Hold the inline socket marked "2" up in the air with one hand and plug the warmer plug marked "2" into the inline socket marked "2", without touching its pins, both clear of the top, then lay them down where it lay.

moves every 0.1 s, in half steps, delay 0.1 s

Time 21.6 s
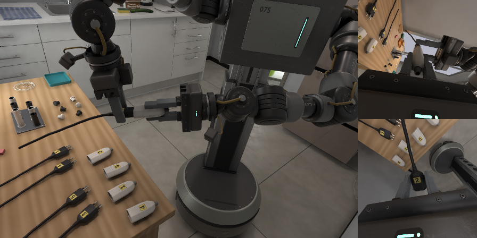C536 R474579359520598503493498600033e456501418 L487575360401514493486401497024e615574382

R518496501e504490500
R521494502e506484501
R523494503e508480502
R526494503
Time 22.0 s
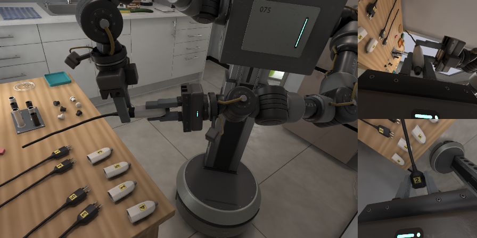C536 R476579359519598503493498600033e457499418 L487575360401514493486401496024e616574382

R526494503
R529494502
R530494503
R530494503
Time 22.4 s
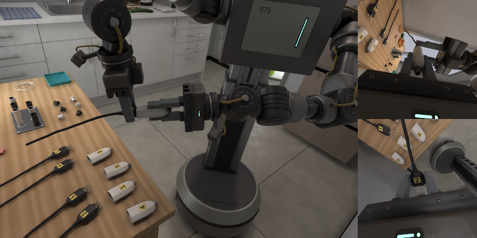C536 R479578359518598503494498600033e458498418 L488574360401514494486401496024e617574381

R526496503
R526496503
hold
R517496502
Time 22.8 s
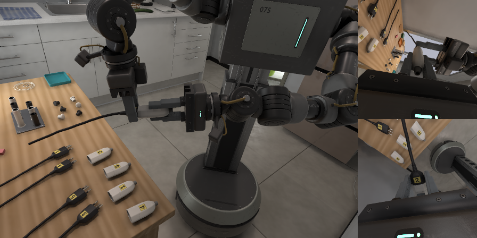C536 R480578360517598503494498600034e458498418 L489575360401514494486401497024e618574381

R509496500
R504498502
R500500500
R497500501
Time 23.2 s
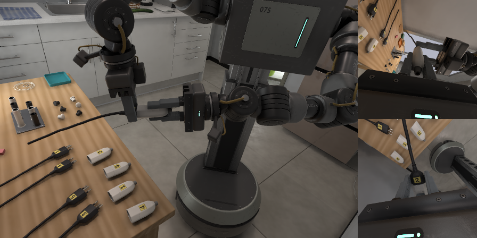C536 R479578360518598503493498600033e458498418 L488575360401514493486401496024e617574381

R496500500
R496500500
R496500500
R493500501
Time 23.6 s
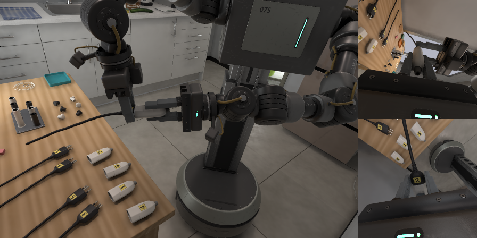C536 R478578359519598503493498600033e458498418 L487575360401514493486401496024e616574382

hold
R496500500
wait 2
R500500500 L504498502500502500540
R502498501
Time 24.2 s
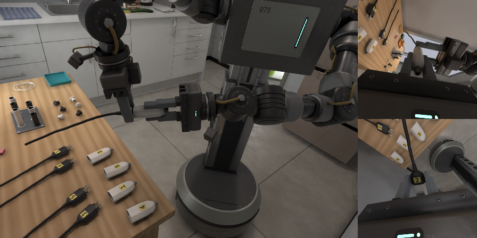C536 R478578359520598503492498600033e457498418 L486575360401514493486401496024e615574382

hold
R498500499
R480502498
R455506499
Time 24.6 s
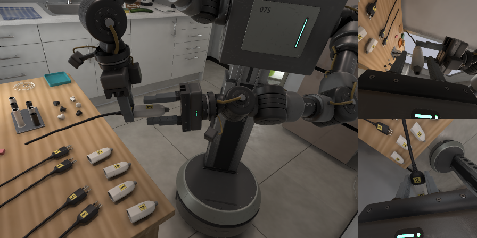C536 R478578359520598503492498600033e457498418 L487575360401514493486401496059e615573382

R421512503499498502500
R397518510499494502500
R388520526497484505500
R390520540496474507500e480504524 L502500501
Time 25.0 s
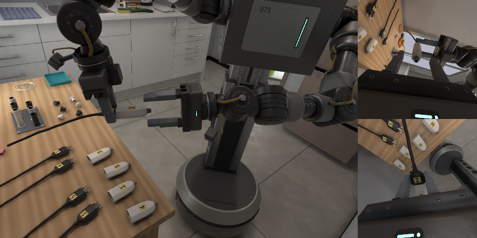C536 R465581360519598504491498600033e456500419 L487575360401514494486401496064e615573382

R395520555495468509500e473500538
R399522561495466509500
R403524566493468508500
R403528566493468508500e462524550
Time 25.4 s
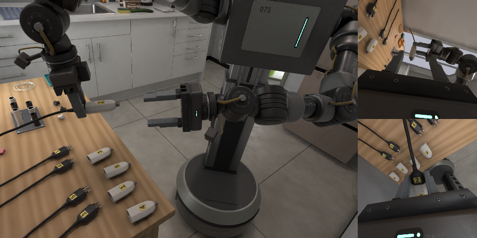C536 R444585369514599504472500596033e451501425 L487575360401514494486401496064e615573382

R407534570495468509500e459536555
R412538571495466509500e463538552
R418546572496466507500e464542553
R425554571496468507500e465548556
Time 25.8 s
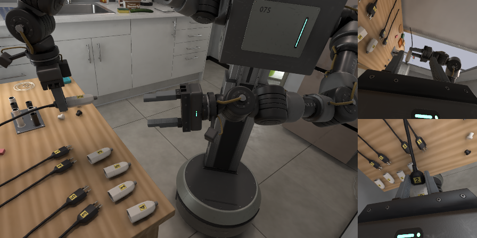C536 R425591382509600503451502587033e444507435 L487575360401514494486401496064e615574382

R444572565496476507500e466560554
R465586556497482505500e471562553
R492596541e479564539
R511594526e485558528
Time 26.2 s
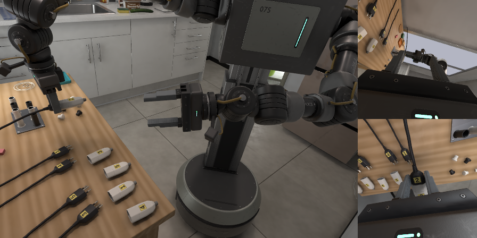C536 R414605395505600502437502577033e438517445 L487575360401514494486401496064e615574382

R522592519e490554518
R519586515e492548511
R513578509e497546501
R508570507
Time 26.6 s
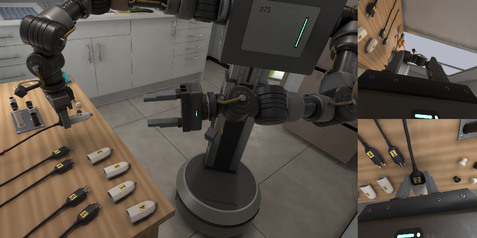C536 R416623399504600502435501576033e435528449 L487575360401514494486401496064e615573382

R505558503
R504546502
R504532502
R502520501
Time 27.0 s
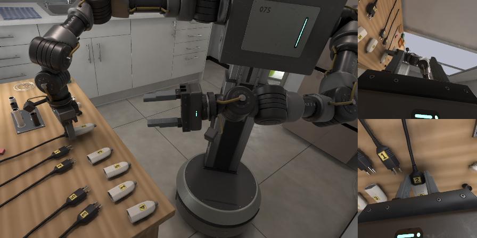C536 R417635400504600502436501576033e436534448 L487575360401514494486401496064e615573382

R502510501
hold
L500500500
hold
